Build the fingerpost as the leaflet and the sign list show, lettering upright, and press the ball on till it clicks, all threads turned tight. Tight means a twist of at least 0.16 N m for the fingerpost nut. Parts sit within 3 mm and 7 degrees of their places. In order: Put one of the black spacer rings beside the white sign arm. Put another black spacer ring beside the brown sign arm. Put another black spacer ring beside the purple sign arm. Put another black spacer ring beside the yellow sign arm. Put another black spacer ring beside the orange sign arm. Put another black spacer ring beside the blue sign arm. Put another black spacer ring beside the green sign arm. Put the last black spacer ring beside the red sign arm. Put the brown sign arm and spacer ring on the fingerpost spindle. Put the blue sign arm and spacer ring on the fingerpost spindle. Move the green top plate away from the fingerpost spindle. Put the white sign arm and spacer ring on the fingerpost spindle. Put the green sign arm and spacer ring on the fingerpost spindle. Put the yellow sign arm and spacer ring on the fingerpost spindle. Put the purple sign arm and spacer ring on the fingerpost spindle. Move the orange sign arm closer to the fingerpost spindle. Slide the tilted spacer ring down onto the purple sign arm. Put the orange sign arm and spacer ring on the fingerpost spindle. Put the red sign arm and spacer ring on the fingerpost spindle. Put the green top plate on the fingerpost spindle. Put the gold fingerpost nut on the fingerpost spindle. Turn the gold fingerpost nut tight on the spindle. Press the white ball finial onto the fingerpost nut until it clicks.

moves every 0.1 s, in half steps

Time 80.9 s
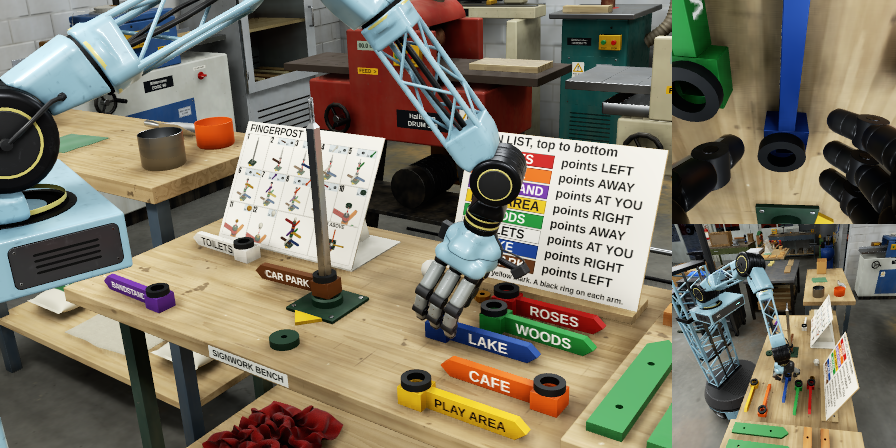C522 R539668557474594521437500423070t500453676i530545678m500545678r470545678e488512547

R499544496e516530496
R498530501t500505500i500495500m500495500r500495500
R498512501t500502500i500499500m500499500r500498500
Rt500509499i500495500m500496500r500495499
Rt500515497i500492499m500492499r500492498
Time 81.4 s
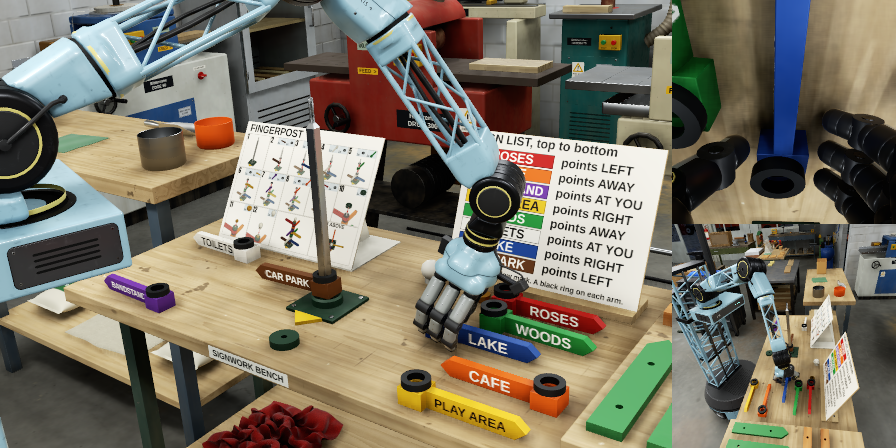C522 R539675557474594521436499423059t500458676i530541677m500540678r470540678e490516547

Rt500515497i500491499r500492498
Rt500499501i500499501m500500501r500500501
R501502502i500498501m500500501r500502501
R501498502i500496502m500501501
Rt500497501i500492501
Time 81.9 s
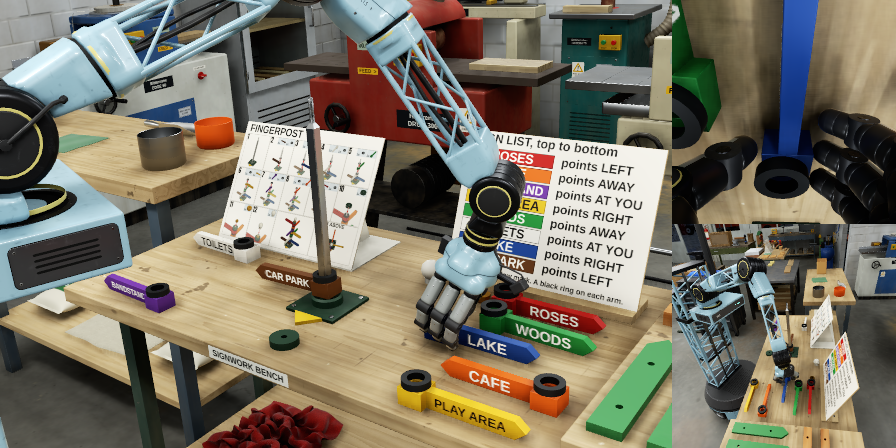C522 R539674557474594521436499423049t500463676i530537678m500536678r470536678e489516547

Ri500489500
Ri500488500
Ri500488500
Ri500488500
Rt500505499i500499499m500497499r500498500
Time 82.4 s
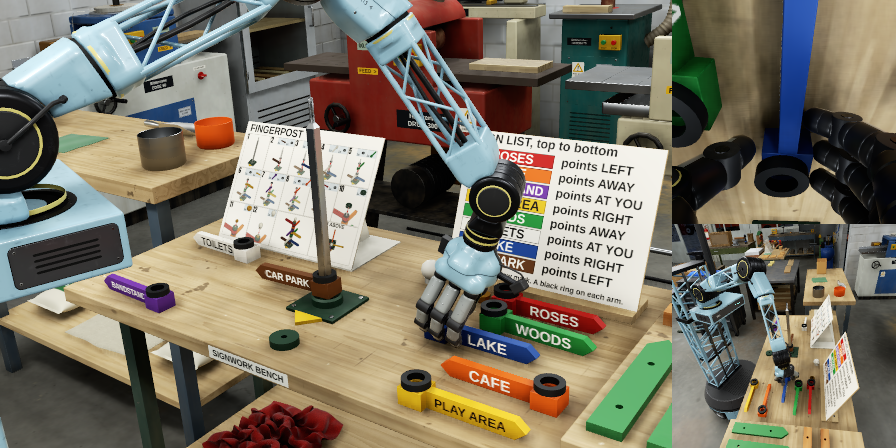C522 R539674557474594521436499423050t500463676i530523678m500536678r470536678e489516547

Rt500517496i500496498m500491498r500491499
Rt500527492i500492496m500485497r500485497
Rt500528490i500488496m500484496r500484496
R500494500t500525491i500488497m500482496r500484496
R494472502
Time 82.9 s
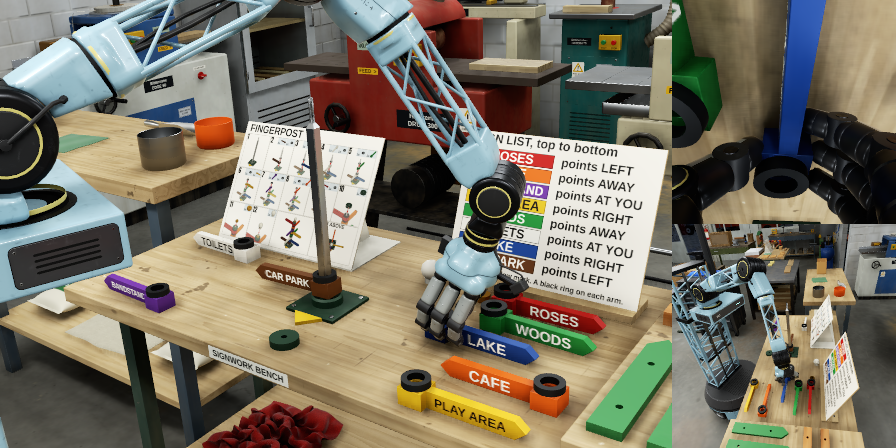C522 R539674557474594521436500423038t500471674i530519677m500532678r470532678e490516547

R489444504
R474412510i500489496m500482495r500484496
R460392517
R448384522
R440384523499498503500
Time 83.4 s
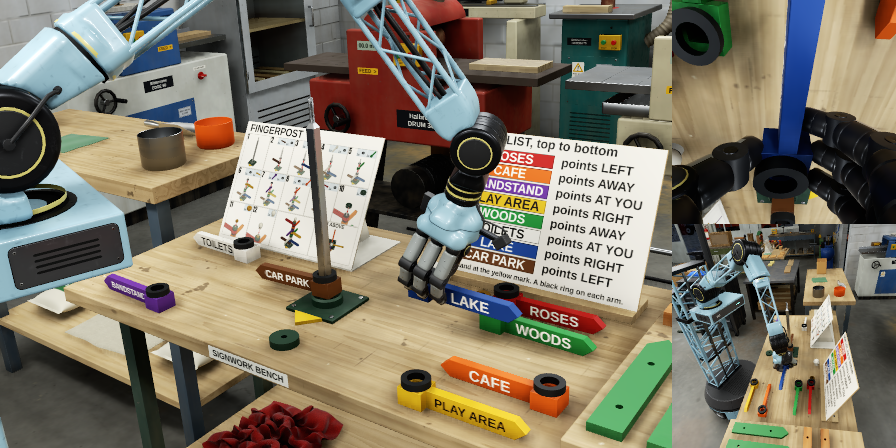C522 R531652560474594522436500423038t500471674i530519677m500532678r470532678e478496548

R438386521
R435386520499496503500
R437386520
R437386520e414416481
R438386517499498503500
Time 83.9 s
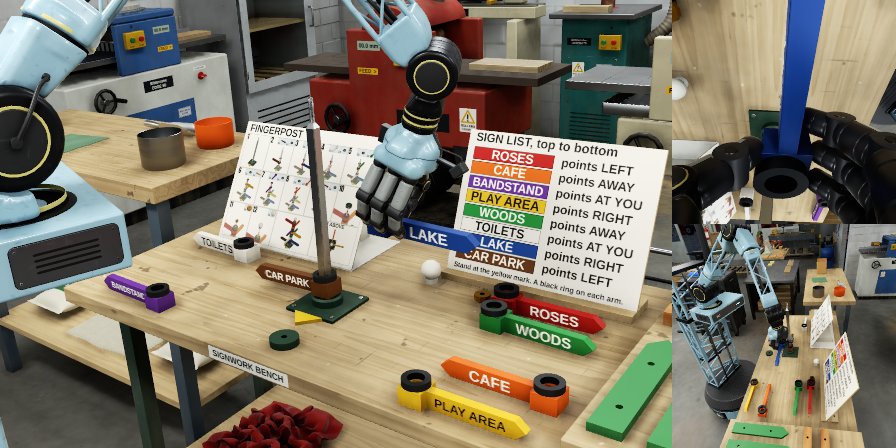C522 R514622565474594521438500422038t500471674i530519677m500532678r470532678e455472546

R437386515499496503500
R440384516
R441384518499496503500
R439384521
R440386523
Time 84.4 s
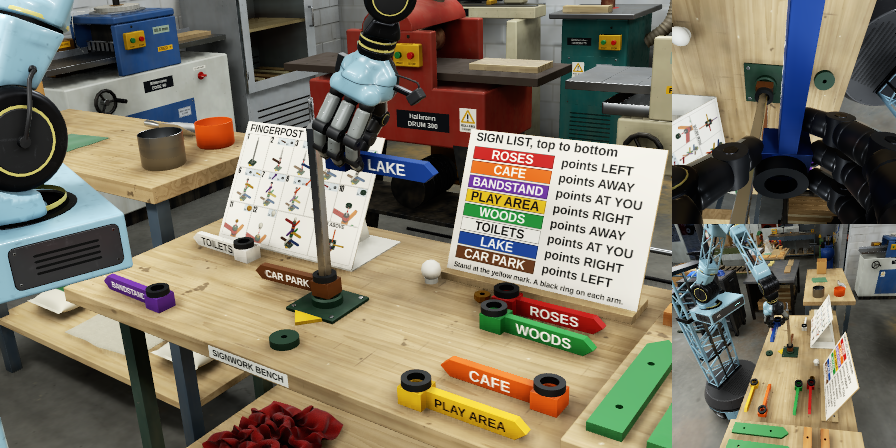C522 R498592569473594520440500420038t500471674i530519677m500532678r470532678e431453537

R439390530499498503500
R438394539499496503500
R437410560
R442430578499498503500
R454464582
